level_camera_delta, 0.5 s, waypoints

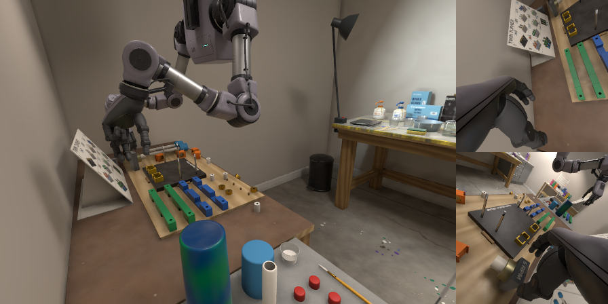R -537 319 1112, 1 100 0, 69 -1 -72, 65, tips 15 7 125, 24 86 125, 5 87 125, -11 40 66, -27 38 60. L -242 168 519, 16 93 -34, 86 -30 -41, 65, tips 15 -7 125, 24 -86 125, 5 -87 125, -11 -40 66, -27 -37 60. Base. Camera 466, -2 32 95, 100 5 0

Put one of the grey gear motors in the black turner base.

R502509501500500500501t500500500i500500500m500500500r500500500l500500500 L500501500500500500501t500500500i500500500m500499500r500500499l500500500 B499499500
